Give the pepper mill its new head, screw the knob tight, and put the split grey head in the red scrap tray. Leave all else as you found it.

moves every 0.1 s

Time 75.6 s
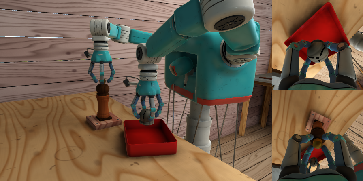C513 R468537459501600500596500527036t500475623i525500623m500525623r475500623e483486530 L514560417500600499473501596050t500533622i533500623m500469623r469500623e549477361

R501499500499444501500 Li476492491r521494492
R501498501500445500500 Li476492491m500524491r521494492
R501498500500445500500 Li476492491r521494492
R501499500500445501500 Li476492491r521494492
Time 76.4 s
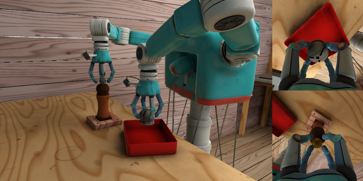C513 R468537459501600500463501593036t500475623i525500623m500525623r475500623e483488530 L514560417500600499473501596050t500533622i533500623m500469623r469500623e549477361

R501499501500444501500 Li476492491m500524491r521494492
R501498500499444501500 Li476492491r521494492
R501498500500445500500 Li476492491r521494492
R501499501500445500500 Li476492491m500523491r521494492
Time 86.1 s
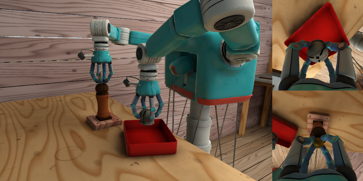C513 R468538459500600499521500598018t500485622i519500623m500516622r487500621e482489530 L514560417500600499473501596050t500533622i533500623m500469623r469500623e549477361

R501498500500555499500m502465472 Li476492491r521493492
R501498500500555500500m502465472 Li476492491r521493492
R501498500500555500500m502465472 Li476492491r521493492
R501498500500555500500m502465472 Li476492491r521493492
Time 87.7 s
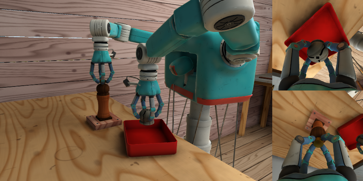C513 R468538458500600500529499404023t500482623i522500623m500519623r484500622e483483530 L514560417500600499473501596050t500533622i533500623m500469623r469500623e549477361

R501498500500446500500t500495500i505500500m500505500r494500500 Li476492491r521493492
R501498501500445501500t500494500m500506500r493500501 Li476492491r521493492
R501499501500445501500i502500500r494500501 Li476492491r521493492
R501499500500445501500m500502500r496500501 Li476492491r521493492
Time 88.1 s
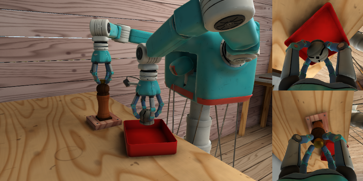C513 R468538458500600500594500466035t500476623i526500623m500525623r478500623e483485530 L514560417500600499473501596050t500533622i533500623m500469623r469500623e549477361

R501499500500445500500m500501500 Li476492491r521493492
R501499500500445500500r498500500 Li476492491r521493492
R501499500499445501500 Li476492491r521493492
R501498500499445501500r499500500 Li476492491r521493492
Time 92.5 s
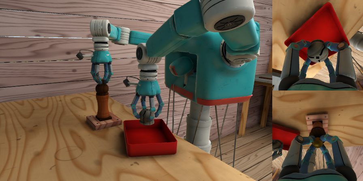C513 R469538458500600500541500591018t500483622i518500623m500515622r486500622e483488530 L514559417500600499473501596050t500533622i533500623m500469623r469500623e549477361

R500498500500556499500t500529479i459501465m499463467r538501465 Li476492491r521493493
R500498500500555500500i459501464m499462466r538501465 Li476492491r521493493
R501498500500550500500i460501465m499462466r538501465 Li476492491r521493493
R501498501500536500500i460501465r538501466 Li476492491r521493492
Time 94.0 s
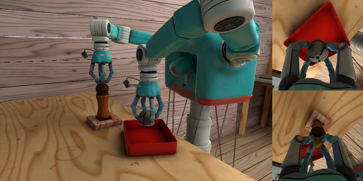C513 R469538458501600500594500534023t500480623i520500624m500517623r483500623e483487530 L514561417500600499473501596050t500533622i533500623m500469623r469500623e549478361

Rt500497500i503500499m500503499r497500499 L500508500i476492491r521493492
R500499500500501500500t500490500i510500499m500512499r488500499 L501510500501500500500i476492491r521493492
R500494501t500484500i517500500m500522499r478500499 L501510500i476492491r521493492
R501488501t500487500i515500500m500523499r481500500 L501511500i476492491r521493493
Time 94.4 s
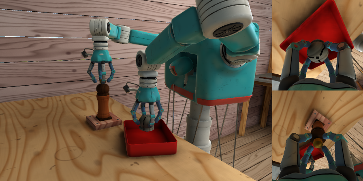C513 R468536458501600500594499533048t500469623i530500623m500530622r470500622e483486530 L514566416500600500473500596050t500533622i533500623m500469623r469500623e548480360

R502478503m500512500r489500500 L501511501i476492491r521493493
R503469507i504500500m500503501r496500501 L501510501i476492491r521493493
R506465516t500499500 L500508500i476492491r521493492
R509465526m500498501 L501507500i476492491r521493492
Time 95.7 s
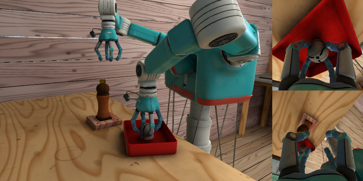C513 R474515478501600499594500533059t500464623i537500623m500537623r463500623e482475549 L514573417500600500473500596050t500533622i533500623m500469623r469500623e546486361

L501500500i476492491r521493493
L501502500i476492491r521493492
L501503500i476492491r521493492
L500504500i476492491r521493492
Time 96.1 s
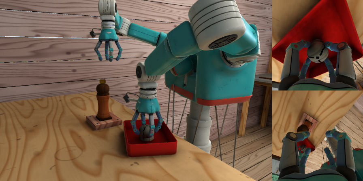C513 R473515478501600499594500533059t500464623i537500623m500537623r463500623e482475549 L514575416500600500473500596050t500533622i533500623m500469623r469500623e545486361

L500504500i476492491r521493493
L501498500i476492491r521493493
Li476492491r521493493
Li476492491r521493492
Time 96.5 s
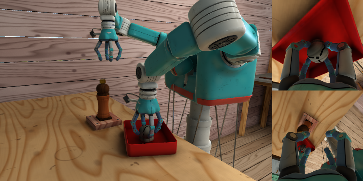C513 R474515478501600499594500533059t500464623i537500623m500537623r463500623e482475549 L514575416500600500473500596050t500533622i533500623m500469623r469500623e545487361

Li476492491r521493492
Li476492491r521493492
Li476492491r521493492
Li476494491m500522491r521495492
Lt500493498i489497497m500511497r510497497
L501499501500499500500t500501500i500500501m500500501r500500501
Lt500502500i502500500m500498500r498500500
L500499500500499500500t500503500i502500500m500497500r497500500
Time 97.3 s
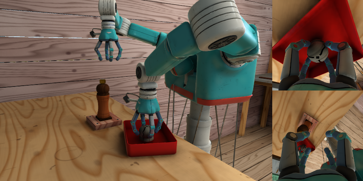C513 R474515478501600499594500533059t500464623i537500623m500537623r463500623e482475549 L514575417500600500472500596055t500535623i535500624m500467623r467500624e545487361

L500494500t500503500i503500499m500497499r496500499
L501487500t500509501i509500500m500490500r489500500
L502475500t500508500i509500500m500489500
L501463500t500506500
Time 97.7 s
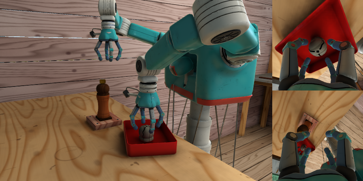C513 R473515478501600499594500533059t500464623i537500623m500537623r463500623e482475549 L514570416500600500471500596069t500542623i541500623m500460623r459500623e547484360

L501455501
L501453501
L501461500e511478501
L501474500
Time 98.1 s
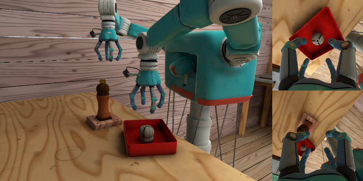C513 R474516478501600499594500533059t500464623i537500623m500537623r463500623e482475549 L514550417500600500472500596075t500544623i544500623m500456623r456500623e552474360

L501485500
hold
hold
hold
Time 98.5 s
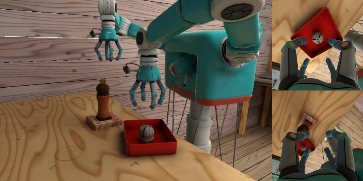C513 R473515478501600499594500533059t500464623i537500623m500537623r463500623e482475549 L514548416500600500472500596075t500544623i544500623m500455623r456500623e554472360

hold
hold
hold
hold
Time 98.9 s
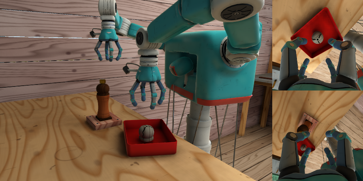C513 R473515478501600499594500533059t500464623i537500623m500537623r463500623e482475549 L514548416500600500472500596075t500544623i544500623m500455623r456500623e554472360

hold
hold
hold
hold
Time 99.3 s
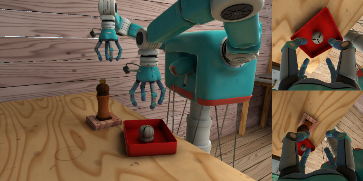C513 R473515478501600499594500533059t500464623i537500623m500537623r463500623e482475549 L514548416500600500472500596075t500544623i544500623m500455623r456500623e554472360

done
